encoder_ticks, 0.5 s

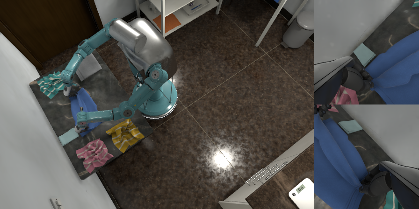R joints 69 23 -52 79 44 -88 37, 605 -153 795, -32 0 -95, 95 5 -32, 1, tips 17 37 125, 22 52 126, 9 53 126. L joints 74 8 -39 52 33 -85 20, 668 138 807, -31 0 -95, -95 9 31, 0, tips 16 -38 125, 21 -52 126, 5 -50 124. Torso joints 209. Base. Camera 488 832 2409, -19 -31 -93, -81 58 -3
2834,2308,1456,2945,2548,1042,2471,1,17,37,125,22,52,126,9,53,126,2893,2134,1607,2643,2422,1082,2276,0,16,-38,125,21,-52,126,5,-50,124,209,0,0,2048

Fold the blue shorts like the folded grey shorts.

2840,2290,1453,2895,2551,1054,2451,0,21,77,104,18,27,113,5,40,119,2927,2096,1606,2506,2423,1140,2233,0,20,-78,104,18,-25,112,5,-39,118,209,0,0,2048
